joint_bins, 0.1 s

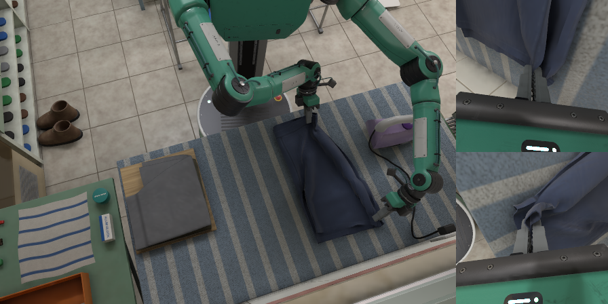R joints 85 -18 -119 104 49 -79 -147, 367 200 851, 49 12 -86, 85 17 50, 4. L joints 63 46 -71 57 107 -55 5, 769 382 859, 35 -50 -79, -5 84 -55, 3. Torso joints 674. Base. Camera 973 -144 2037, -38 2 -93, 6 100 -1

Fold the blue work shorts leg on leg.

128 128 128 128 128 128 127 13 128 128 129 127 129 128 127 13 128 128 128 128
